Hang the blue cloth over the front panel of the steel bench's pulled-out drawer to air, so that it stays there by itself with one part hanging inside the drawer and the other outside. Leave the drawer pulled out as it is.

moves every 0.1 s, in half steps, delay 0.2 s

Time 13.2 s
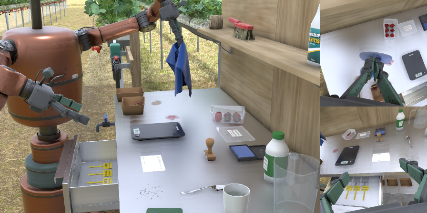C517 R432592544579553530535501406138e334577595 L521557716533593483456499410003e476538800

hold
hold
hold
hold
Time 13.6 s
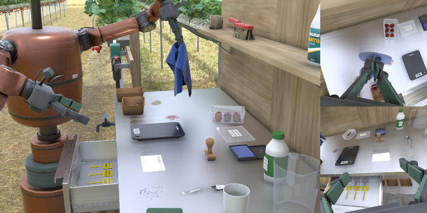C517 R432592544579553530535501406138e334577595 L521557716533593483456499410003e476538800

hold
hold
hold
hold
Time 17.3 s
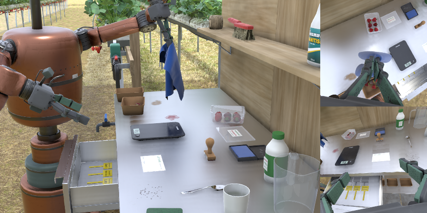C517 R432592544579554530535501406138e334577595 L506555692530593478441500419003e477537784

L413500381498528500500
L406502387498528500500
L399502394498528500500
L394504401498526500500
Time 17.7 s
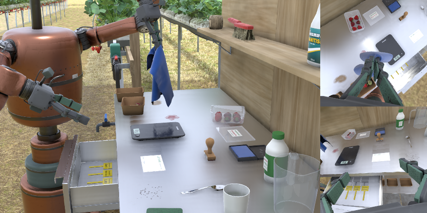C517 R432592544579554530535501406138e334577595 L492555672526593473429499430003e476535768

L389506407498526500500
L387506408498526500500
L385508410498526500500
L385506410498528500500
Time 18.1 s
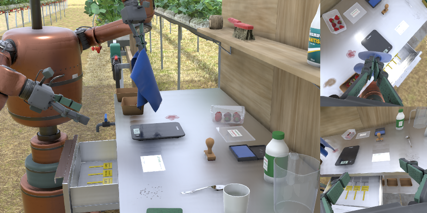C517 R432592544579554530535501406138e334577595 L474556655522593469419499441003e472535753

L383508412498528498500
L383508412498528498500
L383508412498526498500
L384510414498526500500
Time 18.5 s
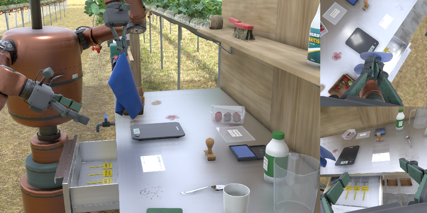C517 R432592544579554530535501406138e334577595 L455557639517592466411500455003e466534739

L386518416498526500500
L390534421498526500500
L400558432500524498500
L415582444500520498500
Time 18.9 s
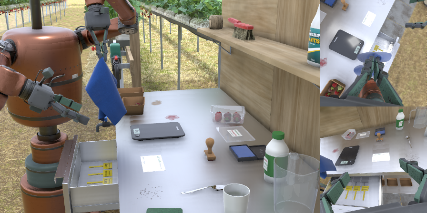C517 R432592544579554530535501406138e334577595 L436560625512592463405500469003e457533725

L432604463502516500500
L449616477502512500500
L465624491502510500500
L474626499502508500500
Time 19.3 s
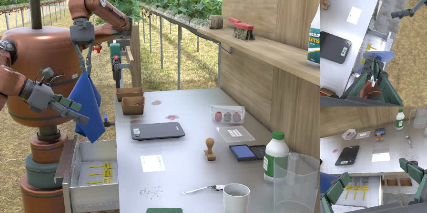C517 R432592544579553530535501406138e334577595 L422573616509593463402501479003e450538716

L479628503502508500500e512580500
L481628504502506500500
L471624504504506501500
L457614502
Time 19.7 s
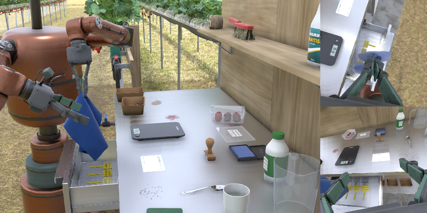C517 R432592544579553530535501406138e334577595 L417595615508593464401502484003e451550714

L436592497502502498500
L414568493503502496500
L400544491501500494500
L392528490501500494500
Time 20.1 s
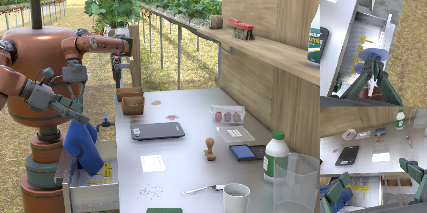C517 R432592544579554530535501406138e334577595 L410613615507594466401503486003e450561712

L390520489501500494500
L391520487501500494500
L397532488501498492500
L405546489501498490500
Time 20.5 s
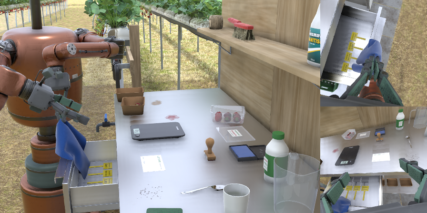C517 R432592544579553530535501406138e334577595 L392619613510594466401506486003e440562704

L418564491502498488500
L436578494502498488500
L452588494502498488500
L466592496504498488500
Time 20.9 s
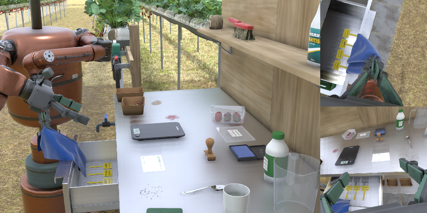C517 R432592544579553530535501406138e334577595 L376627611517593468402512485003e426563697

L478594499503498490500
L492592501503498492500
L506586503
L518580504500500498500
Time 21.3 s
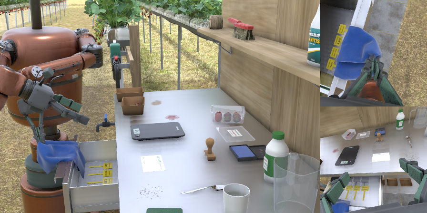C517 R432592544579553530535501406138e334577595 L371643610523593470403519484003e415569693

L529572506e511546511
L533564506
L536552505
L530538504
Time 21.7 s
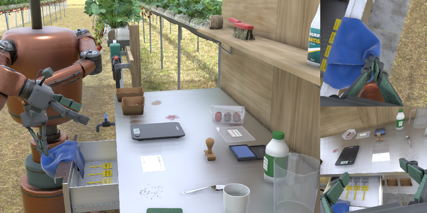C517 R432592544579553530535501406138e334577595 L374656610525592471403521484003e413576693

L520522503
L510510503
hold
R500498502
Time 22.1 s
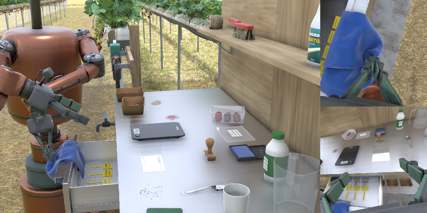C517 R432592544579553530535501406138e334577596 L378662611524592471403521484003e416581695

hold
hold
hold
hold
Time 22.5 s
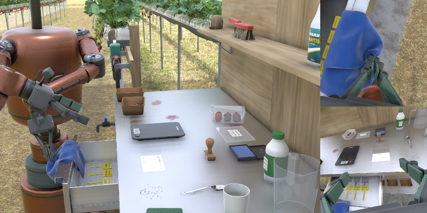C517 R432592544579553530535501406138e334577596 L378663611524592471403520484003e417581695

hold
hold
hold
L494492499500500500540
L488484498500500500540
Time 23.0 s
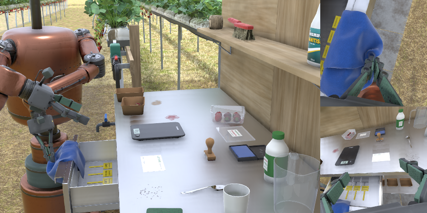C517 R432592544579553530535501406138e334577595 L378663611524592471403520484003e417581695

L480474499500500500540
L474466501500500500540
L473450506500500500540
L474434513500500500540
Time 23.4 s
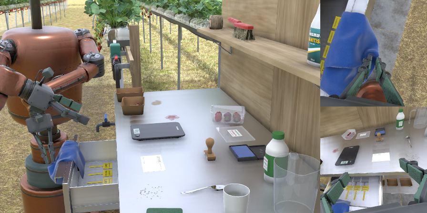C517 R432592544579553530535501406138e334577595 L377661611524592471403520484018e416580695

L481414524500500500540
L486402532500500500540
L489394537500500500540
L489392539500500500540
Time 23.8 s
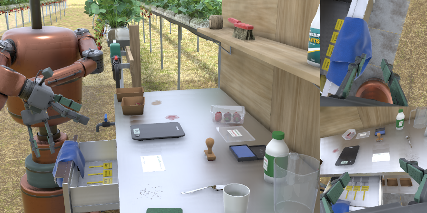C517 R432592544579553530535501406138e334577595 L373651612524592471403520484053e416574694

L489396539500500498540
L489406535502500498540
L492426527502500498540
L493448519502500500540
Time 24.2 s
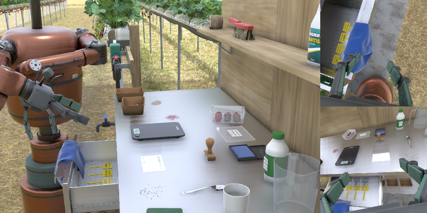C517 R432592544579553530535501406138e334577595 L371633618524592470403520484089e421564694

L498472512
hold
hold
hold
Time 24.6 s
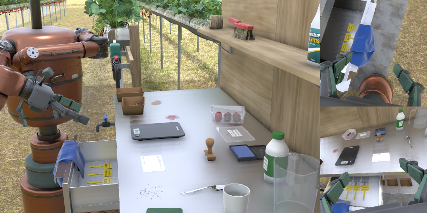C517 R432592544579553530535501406138e334577596 L369623622525592471403521485125e422558695

hold
hold
hold
hold
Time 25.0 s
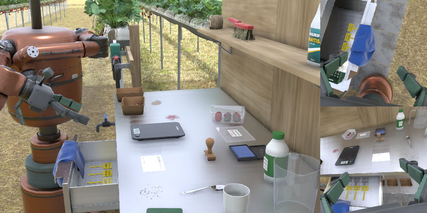C517 R432592544579553530535501406138e334577595 L369623622525592471403521485138e422558695

hold
hold
hold
hold
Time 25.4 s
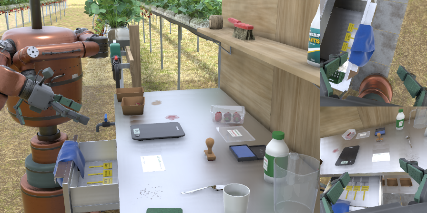C517 R432592544579553530535501406138e334577595 L369623622525592471403521485138e422558695

hold
hold
hold
hold
